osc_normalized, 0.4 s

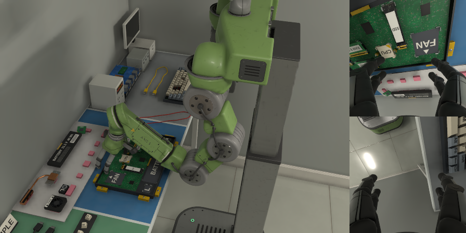R 138 -614 81, 0 0 -100, 96 -27 0, 126, tips 18 -74 147, 18 74 147, -18 74 147, -18 -74 147. L 426 134 63, 23 -14 -96, 28 96 -7, 99, tips 18 58 146, 18 -57 146, -18 -58 147, -18 58 146. Base. Camera -48 1121 1109, 18 -77 -62, -97 -25 2

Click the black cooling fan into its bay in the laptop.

[0.005, 0.000, -0.001, 0.000, 0.000, 0.000, -1.00, 0.000, 0.000, 0.000, 0.000, 0.000, 0.000, 0.000, 0.000, 0.000, 0.000, 0.000, 0.000, 0.319, 0.431, -0.016, 0.107, 0.108, -0.711, -0.26, 0.000, -0.055, 0.001, 0.000, 0.049, -0.001, 0.000, 0.063, 0.000, 0.000, -0.052, 0.000, 0.000, 0.000, 0.000]
